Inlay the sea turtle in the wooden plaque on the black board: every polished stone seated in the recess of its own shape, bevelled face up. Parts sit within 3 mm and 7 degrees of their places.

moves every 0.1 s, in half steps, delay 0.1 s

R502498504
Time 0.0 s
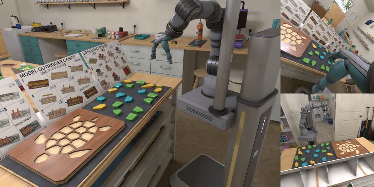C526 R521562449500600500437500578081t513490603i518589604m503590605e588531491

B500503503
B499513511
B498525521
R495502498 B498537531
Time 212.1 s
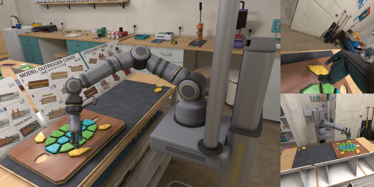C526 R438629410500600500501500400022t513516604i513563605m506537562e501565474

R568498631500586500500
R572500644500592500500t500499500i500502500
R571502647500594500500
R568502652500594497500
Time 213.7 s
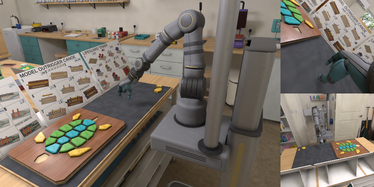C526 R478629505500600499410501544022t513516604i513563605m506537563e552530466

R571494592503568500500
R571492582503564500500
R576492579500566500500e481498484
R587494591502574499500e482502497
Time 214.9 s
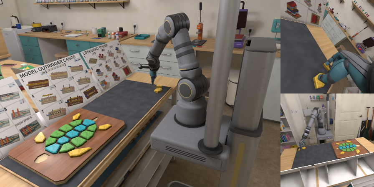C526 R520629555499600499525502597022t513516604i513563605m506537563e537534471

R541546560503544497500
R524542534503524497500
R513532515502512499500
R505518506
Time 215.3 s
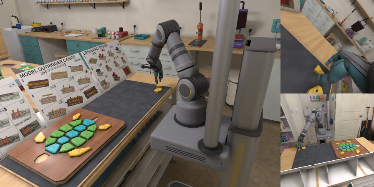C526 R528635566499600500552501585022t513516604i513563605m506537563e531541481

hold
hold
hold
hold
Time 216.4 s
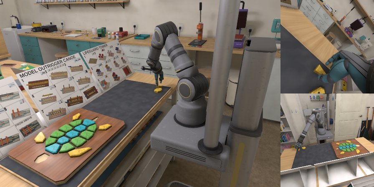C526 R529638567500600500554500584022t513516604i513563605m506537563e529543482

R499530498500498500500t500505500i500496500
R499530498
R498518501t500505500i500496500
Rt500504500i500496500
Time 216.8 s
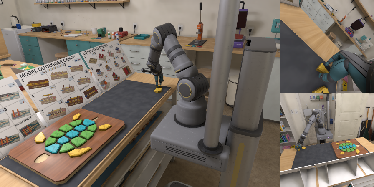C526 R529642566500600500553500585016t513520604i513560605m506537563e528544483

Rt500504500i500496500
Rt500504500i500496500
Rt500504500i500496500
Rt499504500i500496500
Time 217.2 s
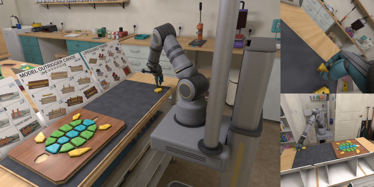C526 R529642566500600500553500585009t513524605i513556605m506537563e527545484

Rt499504500i500496500
Rt500501500i500499500
Rt501505498i501495498m500500499
Rt501509497i501491497m500500497
Rt501512496i502489496
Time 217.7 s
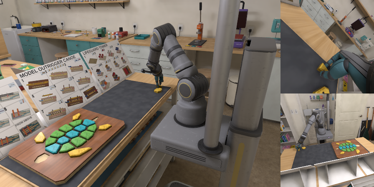C526 R529642566500600500553500585006t513526605i513553605m506537563e528545484

Rm500500497
Rt501512496i502489496m500500497
hold
Rm500500497
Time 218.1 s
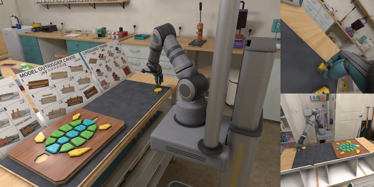C526 R529642566500600500553500585004t513528604i513552605m506537558e527545484

Rt501512496i502488496
Rm500500497
hold
hold
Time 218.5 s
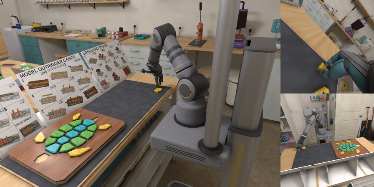C526 R529642566500600500553500585004t513528604i514552605m506537555e527545484

R499480498m500501498
R496460495500498500500
R483444483500492500500
R467438468500484500500
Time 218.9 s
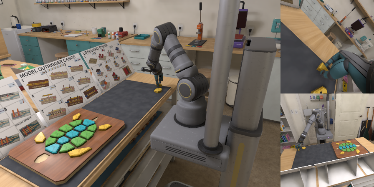C526 R528639566500600500552500585005t513528604i514552605m506538553e528544483

R443442443500472500500
R425450422499462498500
R405466399499452498500
R394482383499444498500
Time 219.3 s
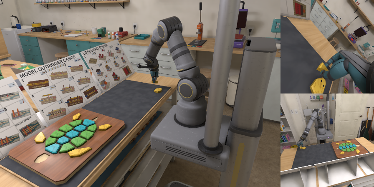C526 R517629555500600500535500594005t513528604i514552605m506538553e533535471

R386492374500440500500
R383498368500438500500
R382500367498436501500
R384500365498436501500
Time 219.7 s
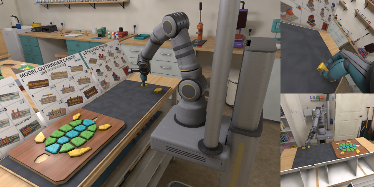C526 R499628534500600501502499600005t513528604i514552605m506538553e537531460

R384500365497436500500
R385500367497436500500
R385500367500438500500
R385502367500438500500
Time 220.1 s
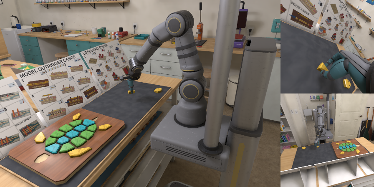C526 R482628515500600500471500596005t513528604i514552605m506538553e539529456

R383500368498438501500
R383500368497436500500
R383500368498436501500t502512496
R385500370498438501500
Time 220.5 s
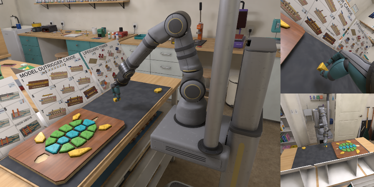C526 R464628494501600500440500580005t513528604i514552605m506538553e537529453

R390500376498442501500e457514503
R399502386498446501500
R421516412498456501500
R442530436498468501500
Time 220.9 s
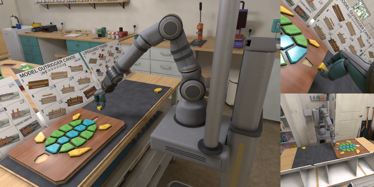C526 R445629472500600501416500554005t514528604i514552605m506538553e528532453

R466536463498482501500
R481532482500490500500
hold
R499510498
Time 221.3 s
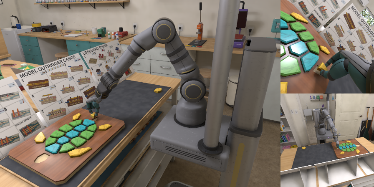C526 R440634467500600500412500547005t514528604i514552605m506538553e524535452

R500502500498500501500
hold
hold
hold
hold
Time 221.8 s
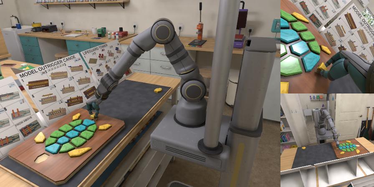C526 R440635467500600500412500547005t514528604i514552605m506538553e523535452

hold
R501500504
hold
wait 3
R503508503
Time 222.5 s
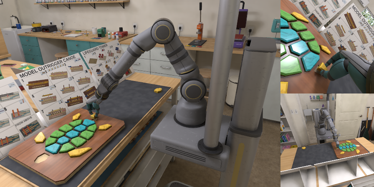C526 R440635467500600500412500547005t514528604i514552605m506538553e523535452

R503516503500502500500
R501518504
R500516503
R498510501500498500500
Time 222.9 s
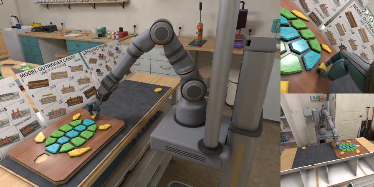C526 R440637468500600500412500547005t514528604i514552605m506538553e521536452

hold
R502502499500500500500
R504500502500504500500
hold
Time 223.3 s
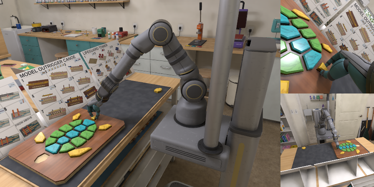C526 R440638467500600500412500547005t514528604i514552605m506538553e520536451

R500500503500500500500
hold
hold
hold
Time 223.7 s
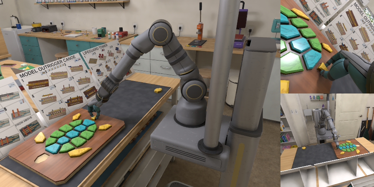C526 R440638468500600500412500547005t514528604i514552605m506538553e520536451

R501498502t502509497i501491497
R501496502t500503499i500497499
Rt500499500i500501500
R501492502i500501500
R501476502500502500500t500498500i501502500
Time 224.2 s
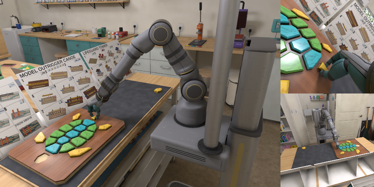C526 R441638468500600500412500547007t514527604i513554605m506538553e521536451

R504458505500504500500t500498500i500502500
R516448515500516500500t500493500i500506500m500500501
R529450530500530500500t499487500i499512500m500499505
R550464552500552500500t499483500i499516500m500498506
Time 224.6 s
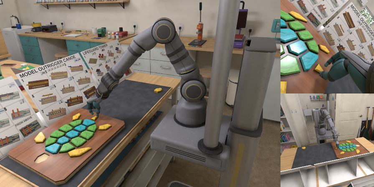C526 R441633468500600500413500550011t514524604i514557605m506538553e524534452

R569480567500572500500t499484500i499515500m500499506
R589492587500592500500i500509500m500500505
R602498600500608500500
R610498609500616500500
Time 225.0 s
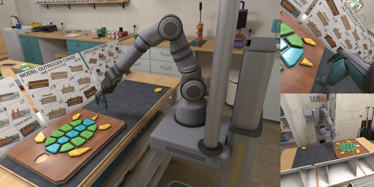C526 R453628480500600500441500581038t513505604i513575605m506536561e531531451

R614500610500620497500
R615500612500620497500
R616500613500622497500
R616500613502622499500
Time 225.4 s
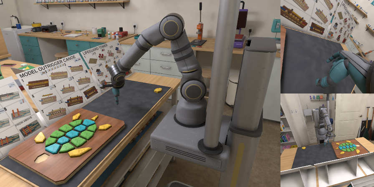C526 R468628495499600499495501600040t513504604i513575605m506537562e531531452

R616500613502622499500
R615500612502622499500
R615500612500620497500
R615500612500620497500
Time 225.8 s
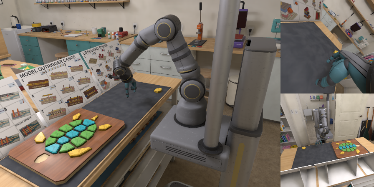C526 R487628513499600500559501581040t513504604i513575605m506537562e527533457

R615500612500620500500
R615500612500620500500e475550590
R614502610500618500500e483560602
R609514604500612500500
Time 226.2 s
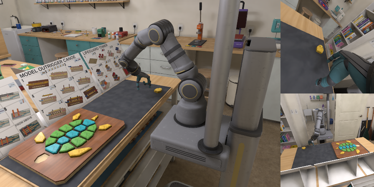C526 R506628531500600500596500526040t513504604i513575605m506537562e521540469

R599526594502600499500
R580538574502580499500
R557544554500558500500
R533542532500536500500
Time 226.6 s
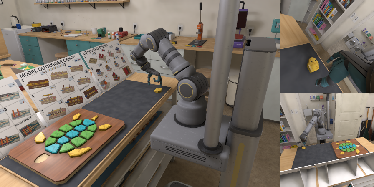C526 R522631547500600500595500469040t513504604i513575605m506537562e520552486

R517536517
hold
hold
R500504500
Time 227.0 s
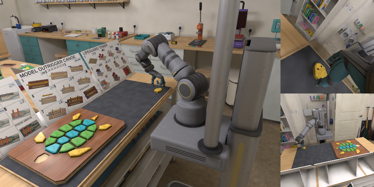C526 R526637551500600500589500454040t513504604i513575605m506537562e521558492

hold
R500500500
hold
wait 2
R499498498
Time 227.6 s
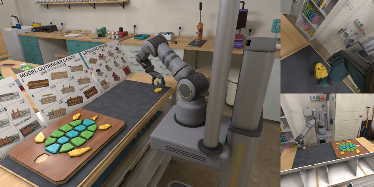C526 R526638551500600500589500454040t513504604i513575605m506537562e521558492

hold
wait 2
R500518500t500504500i500496500
R502532499t500506500i500494500
R502532499t500506500i500494500
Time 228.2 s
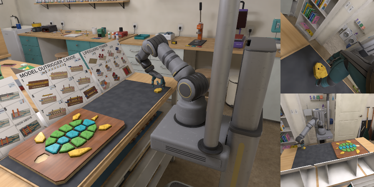C526 R526638551500600500589500454039t513504604i513575605m506537562e520558492

R500518500t500505500i499494500
Ri499495500
Rt500504500i500495500
Ri500495500
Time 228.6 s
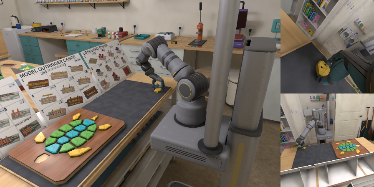C526 R526642551500600500589500454028t513511604i512567605m506537562e520560493

Rt500504500i500495500
Rt500501500i500498500
Rt501507499i501494499m500500499
Rt501512498i502489498m500500497
Rt501514498i502487498
Rt501514498i502486498m500500497
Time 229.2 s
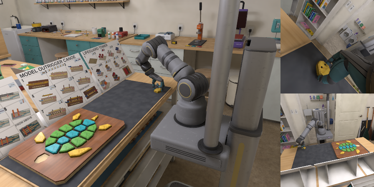C526 R526642551500600500589500454024t513514604i513563605m506537560e520560493

Ri501486497m500500497
hold
Rm500500497
R499488498
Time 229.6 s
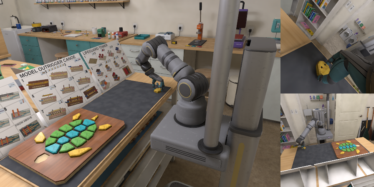C526 R526642551500600500589500454023t513514604i513563605m506537557e520560493

R499470498
R489452491500494500500m500500498
R475440480500484500500
R453440458500470500500
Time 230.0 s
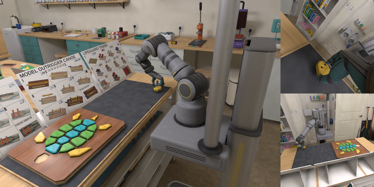C526 R525636549500600500590500457024t513514604i513563605m506537554e520556490

R432444437500456500500m500501499
R416458414500442500500
R401472395500428500500
R392486382500420500500e507440407
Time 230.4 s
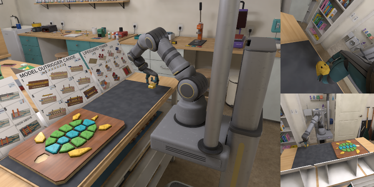C526 R515629540500600500598500479024t513514604i513563605m506538553e519549481

R389494374499416498500
R392498372499416498500
R393500370499416498500
R395500369498416501500
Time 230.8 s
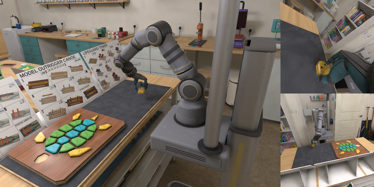C526 R497628520500600500597500525024t513514604i513563605m506538553e520540466

R396500368498416501500
R396498368498416501500
R398498366500414500500
R398500366500414500500
